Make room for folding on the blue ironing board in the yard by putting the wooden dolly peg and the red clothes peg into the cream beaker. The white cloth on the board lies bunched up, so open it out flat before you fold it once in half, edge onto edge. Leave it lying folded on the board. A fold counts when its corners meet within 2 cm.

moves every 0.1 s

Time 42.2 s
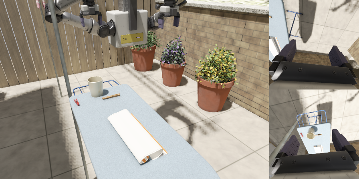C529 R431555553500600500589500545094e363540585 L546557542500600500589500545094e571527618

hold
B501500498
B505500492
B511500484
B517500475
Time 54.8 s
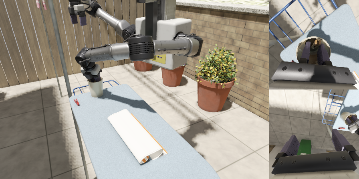C529 R409555564500600500571500430094e418540639 L440622501513591539594500467023e504561447

L500474499
L499466498500499500500
L495468494501494501500e507482498
L490477488503489502510e509489494
L485490480506482503500e513499487
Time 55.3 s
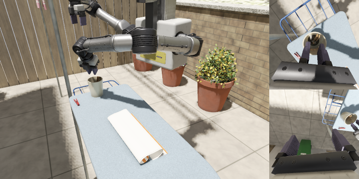C529 R409555564500600500571500430094e418540639 L437608498506590543598503479023e507553446

L480501474509476504500e514508483
L478510470511473504500
L477517469513473503500
L477524470515474503500
L477531471516475502500
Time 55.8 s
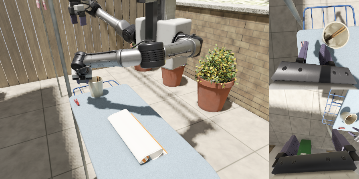C529 R409555564500600500571500430094e418540639 L425616481476577558595508529033e514564436

L479534473516478501500
L482535477515482500500
L486532486511488500500e499532501
L491528494507493500500
L494520499503496501500
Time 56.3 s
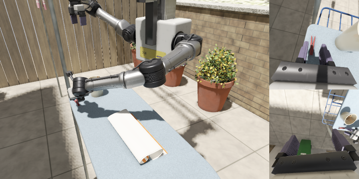C529 R409555564500600500571500430094e418540639 L417633473460564566585499552033e515583435

L498513501
L499505502
L500502501
hold
hold
L498508502
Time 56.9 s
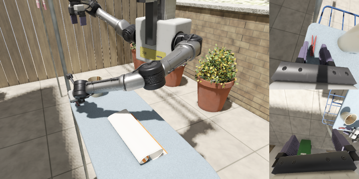C529 R409555564500600500571500430094e418540639 L417635473459564565585500553033e515586435

L497515504
L497514504
L499507502
L500503500
hold
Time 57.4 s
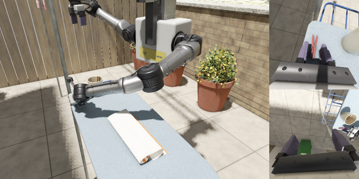C529 R409555564500600500571500430094e418540639 L416640474459564565585500553033e513590437

L500500500500500500495
hold
hold
hold
L500500500500500500495
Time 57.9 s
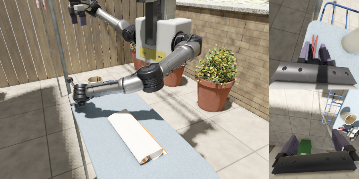C529 R409555564500600500571500430094e418540639 L416640474459564565585500553024e514590437

hold
L500500500500500500495
hold
L500500500500500500495
hold
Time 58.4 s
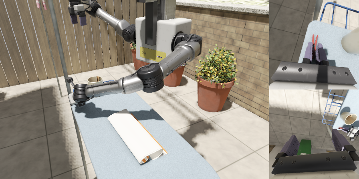C529 R409555564500600500571500430094e418540639 L416640474459564565585500553013e514590437

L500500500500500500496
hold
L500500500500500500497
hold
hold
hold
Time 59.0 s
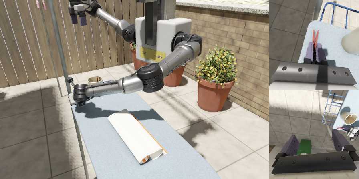C529 R409555564500600500571500430094e418540639 L416640474459564565585500553010e514590437

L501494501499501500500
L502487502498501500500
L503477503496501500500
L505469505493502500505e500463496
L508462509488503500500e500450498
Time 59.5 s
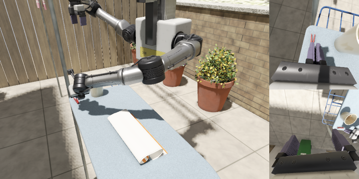C529 R409555564500600500571500430094e418540639 L418629476461569560586505551004e514580435

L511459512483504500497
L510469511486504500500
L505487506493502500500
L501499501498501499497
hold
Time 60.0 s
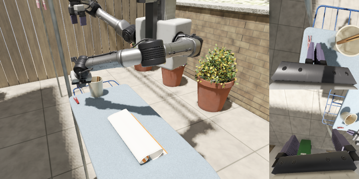C529 R409555564500600500571500430094e418540639 L421619480464579550588512545005e514562436

hold
L497505499504499500528
L493511498508498500500
L489520496513497500500
L487525496516497500500
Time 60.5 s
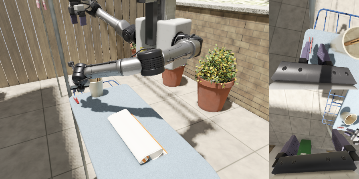C529 R409555564500600500571500430094e418540639 L418625479462571559587505549029e513572436

L490527496513498500500
L494524498508498500500
L497518499
L499511500
L499504500
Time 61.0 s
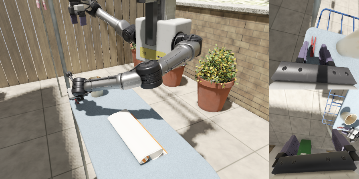C529 R409555564500600500571500430094e418540639 L415635478461565566586500551033e512586437

L500502500500500500500
hold
hold
L498508502
L497515504
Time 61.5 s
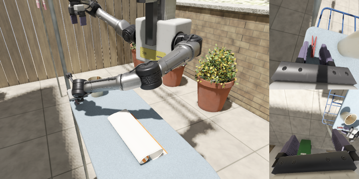C529 R409555564500600500571500430094e418540639 L415637478461565566586500551033e512587438

L498514504
L499507502e499502502
L500503500e498499501
Le500499500
hold
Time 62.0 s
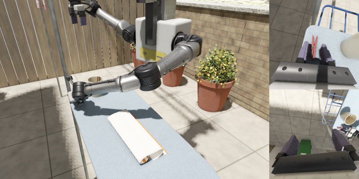C529 R409555564500600500571500430094e418540639 L414640479461565566586500551033e511589439

L500501500500500500495
L500500500
hold
hold
L500500500500500500495
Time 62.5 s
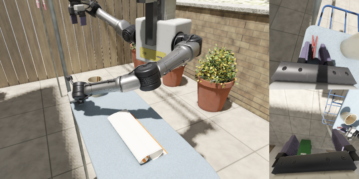C529 R409555564500600500571500430094e418540639 L414640479461565566586500551024e511589439

hold
L500500500500500500495
hold
L500500500500500500495
hold
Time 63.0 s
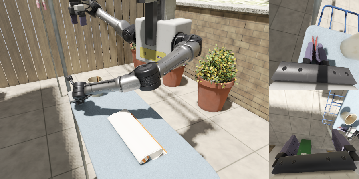C529 R409555564500600500571500430094e418540639 L414640479461565566586500551013e511589439

L500500500500500500496
hold
L500500500500500500497
hold
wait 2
L501494501
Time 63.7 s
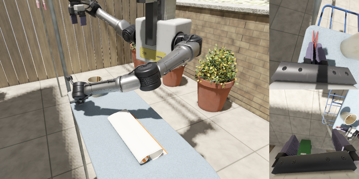C529 R409555564500600500571500430094e418540639 L414640479461565566586500551010e511589439

L502485502498500499500
L504472503495499497500
Re500500500 L507462506492498494500e500451497
L512455510486496491500
L517453514481495488500
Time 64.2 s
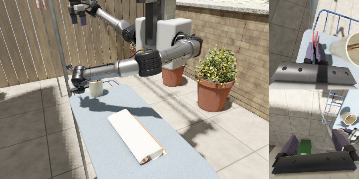C529 R409555564500600500571500430094e418540639 L418625482465575555584499554010e511569438

L520451516478494487500
L522452517476493486500e498417538
L523459518474492486500e497423550
L524469518473491486500e496436557
L524482518473491487500e494451560
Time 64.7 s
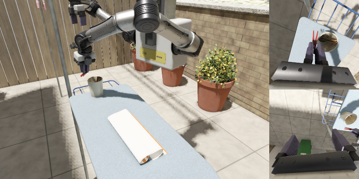C529 R409555564500600500571500430094e418540639 L429602491483598512576506565010e509528460

L523492517474492488500
L518498514479494491500
L512499509486496495500
L506499504493498497500
L502500501
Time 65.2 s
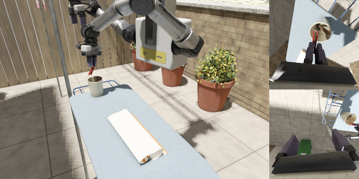C529 R409555564500600500571500430094e418540639 L438599497498598478571517569010e506516481

hold
L500500500500500500500
L500500501
L501502501498500498500
L501506501495501496500
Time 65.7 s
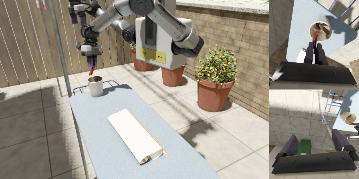C529 R409555564500600500571500430094e418540639 L438600497500597476571517568010e506517482

L502512502494501494500e489510508
L502517502494501493500e486516504
L501525501495500496500e485520498
L501531500498500499500e486523490
L501533500e488522491
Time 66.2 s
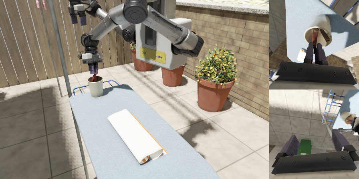C529 R409555564500600500571500430094e418540639 L439613498507595469573517566010e499525482

L500530500500500500500e490516501
L500525501e492510508
L500520501e494506509
L500514500e496503507
L500509499500500500510e497503504
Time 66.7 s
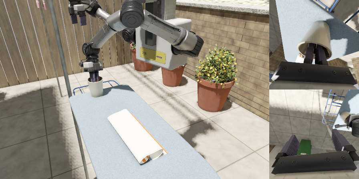C529 R409555564500600500571500430094e418540639 L438624498507595468573517566010e494531484

L501506499e498502502
L501503500
R501500500
hold
hold
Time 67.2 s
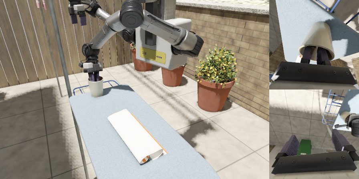C529 R409555564500600500571500430094e418540639 L438624498507595468573517567019e494531485

hold
hold
R501501500500500500460 L502500501
R502501499500499500460e497503498 L502497501
R503502497500499500460e496504496 L501491500e503499493
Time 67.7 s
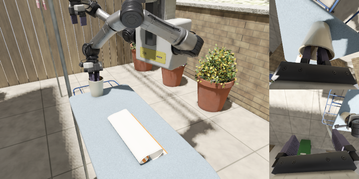C529 R410555563500600500572500430094e417540638 L438623498507595468573517566019e494531485

R503503494500499500500e496502495 L499484499e505498489
R505505491500497500460e495502494 L498474498
R507507488500496500460e493502492 L499466498
R510509484500495500467 L503464495
R514511478500494500500 L507467489501501500520
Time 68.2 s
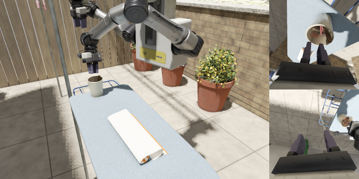C529 R414558557500600500576500435050e414541634 L439608496507595469573517566020e499525481

R520514469500491500500 L516476476502502500500
R526518460500488500500 L524486463503502500500
R531520453500486499500e496475462 L531495453504502499500e533488460
R534521449499485499500e497473454 L534499448504503499500e537491457
R535522449499484500500e497477448 L535500448504504500500e540495456
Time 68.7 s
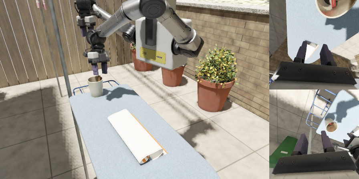C529 R430569534500600500590500455040e412529616 L454602474505597475576512563040e516518463

R535522449499484500500e497481442 L536501447505503500500e543498457
R535522448500484500500e499484439 L536501447505503500500
R535521448500484500500e502488436 L535500447504503500500
R534522448499484500500e505493435 L535501448504503500500e547512461
R533524448499485499500e508498435 L534503449504503500500e550528453
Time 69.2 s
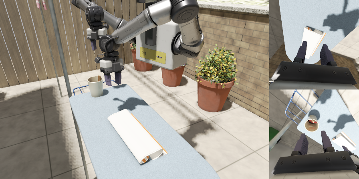C529 R449581506500600500599500484040e414522583 L474603446503598483580508559040e541519441

R531526448499485499500e510504435 L533508450504503500500e551540452
R528529448499485500500e512510437 L533512452504503500500e548541461
R527531449499485500500e514515438 L532514454503503500500e546540469
R526532449499485500500e516519439 L531515454503503500500e542536477
R525532449499486500500e519522442 L531515454504503500500e539531483
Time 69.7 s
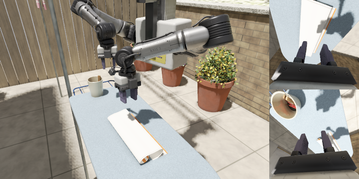C529 R465597479500600500599500512040e421528549 L492609421502599490583504555040e567540422

R525532448499486500500e522525444 L531516453504503500500e538532487
R526532448499485501500e526528447 L531516454503502500500
R526532449499485501500e529531450 L531516454503502501500
R524532451500486500500e530532455 L529516456503503501500
R521531455500488500500 L527517459503503500500
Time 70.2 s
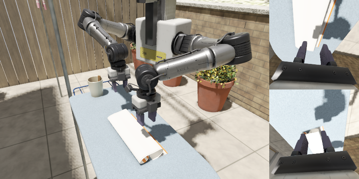C529 R479615453501600501593499537040e436543521 L509618396501600497586501551040e585554418

R518529462499490501500 L523518465503502500500
R515526470499491501500 L520518472502502501500
R510520479499494500500 L514514480501501501500
R505513487499496500500 L508509487
R501506494 L502504494500501500500
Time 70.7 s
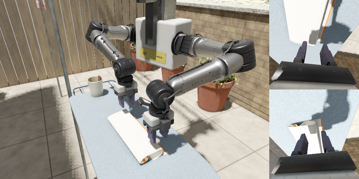C529 R486626441500600500587499549040e447557509 L517626385500600500587500549040e590560417

hold
L500500500500500500500
hold
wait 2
R499499499 L499500501
hold
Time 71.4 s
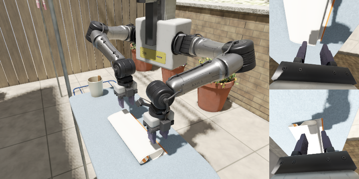C529 R486625441500600500587500549040e447557509 L517626385500600500587500548040e590560417

hold
hold
R500505500 L500504500
R500511501 L500510500
R501518501e502506497 L500517500e500512499
R501522501 L500522500
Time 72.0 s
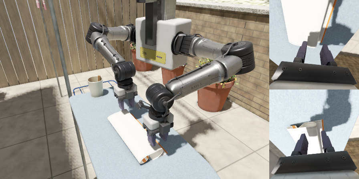C529 R486630441500600500587500549040e447559508 L517630385500600500588500548040e589563417

R501521500 L501522500
R500518500 L500518500
R500515500 L500516500
R500513500 L500513501
R500510500 L501510501
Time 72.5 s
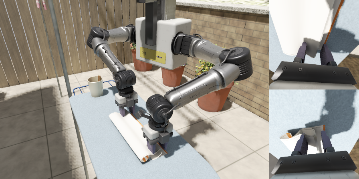C529 R486639441500600500587500549040e448565507 L517639385500600500587500549040e588567416

R500506500 L500506500
R500503500
hold
L500500500
hold
R500500500500500500467 L500500500500500500467
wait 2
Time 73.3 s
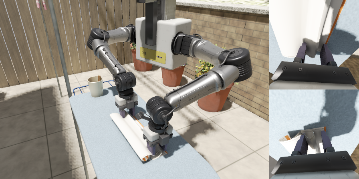C529 R486641441500600500587500549040e448566507 L517641385500600500587500548040e588568416

hold
hold
hold
hold
hold
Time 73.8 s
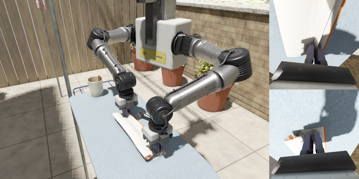C529 R486641441500600500587500549005e448566507 L517641385500600500587500548003e588568416

R500500500500500500497
hold
R500500500500500500505
hold
hold
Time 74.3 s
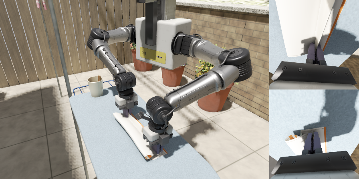C529 R486641441500600500587500549004e448566507 L517641385500600500587500548003e588568416

R500500500500500500497
hold
hold
R500500500500500500505
R500500500500500500505
hold
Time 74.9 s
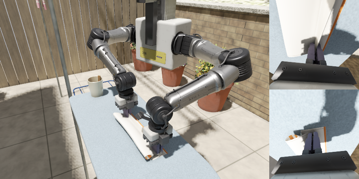C529 R486641441500600500587500549002e448566507 L517641385500600500587500548003e588568416

hold
hold
hold
R500500500500500500497
hold
R500500500500500500505
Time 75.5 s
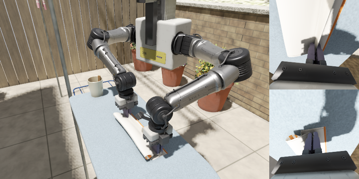C529 R486641441500600500587500549002e448566507 L517641385500600500587500548003e588568416

hold
hold
hold
R500500500500500500497
hold
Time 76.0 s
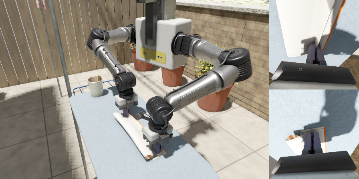C529 R486641441500600500587500549004e448566507 L517641385500600500587500548003e588568416

hold
R500500500500500500509
hold
hold
hold
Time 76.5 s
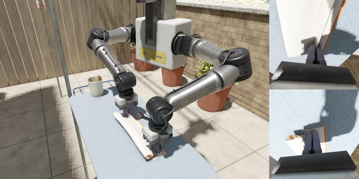C529 R486641441500600500587500549003e448566507 L517641385500600500587500548003e588568416

hold
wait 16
R500497500 L500497500
R500493500 L500493500
R500488500 L500488500
R500484500 L500484500
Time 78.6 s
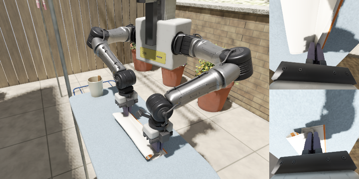C529 R486637441500600500587500549003e448564507 L517637385500600500587500548003e589567416

R500481500e501485502 L500481500
R500480500 L500480500
R500480500 L500481500
R500482500 L500482500
R500486500 L500487500
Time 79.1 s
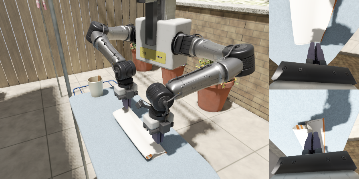C529 R486627441500600500587500549003e447558509 L517627385500600500588500548003e590564417

R500491500 L500491499e500493501
R500496500
L500499500
hold
hold
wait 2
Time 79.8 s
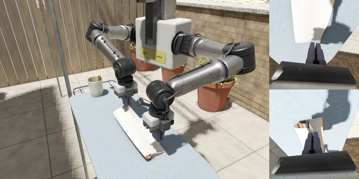C529 R486626441500600500587500549003e447556509 L517626385500600500588500548003e590562417

L502502505497500506535
L503505511494500513500
L505509519490501521500
L505511524487502527500
L506511526485502529500
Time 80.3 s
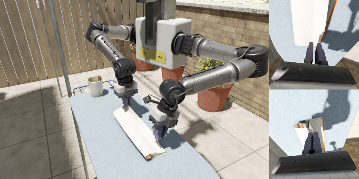C529 R486626441500600500587500549003e447556509 L519629392472595485584532545014e608568422

L505510526486501529500
L501511523488501525500
L497514519490501521500
L492513512493501515500
L489511506496501509500
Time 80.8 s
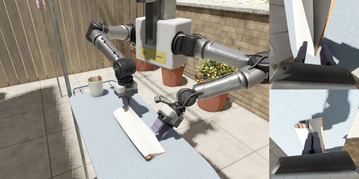C529 R486626441500600500587500549003e447556509 L518636403436570468562571532038e624577429

L487506498498500504500
L487503493
L488501491
L490500490e489496493
L495500488e492496495
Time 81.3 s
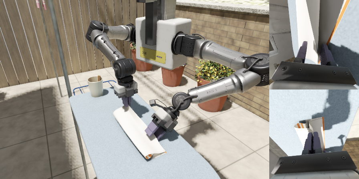C529 R486626441500600500587500549003e447556509 L512637400434567467560574531038e618577426

L499500487e498498498
L503500486e501499500
L504499485e501497500
Re500499501 L505500485e501496500
L505500485
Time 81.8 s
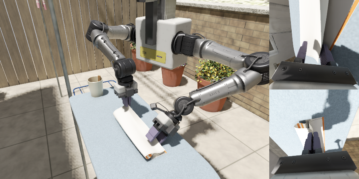C529 R486626441500600500587500549003e447556509 L513637392434567467560574531038e617575425

L505500485
L504500486
L503500488
L502500492e502503500
L502500496
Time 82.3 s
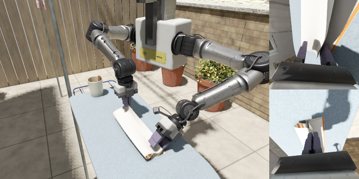C529 R486626441500600500587500549003e448556509 L515637385434567467560574531038e617575425

hold
L500499500500500501500
hold
hold
L500500500500500500482
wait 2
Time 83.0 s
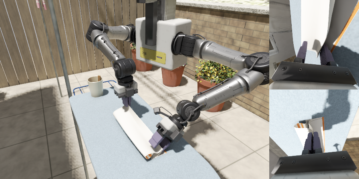C529 R486626441500600500587500549003e448556509 L515637385434567467559574531038e618576426

hold
hold
hold
L500501500500500498500
L501503500503500492500
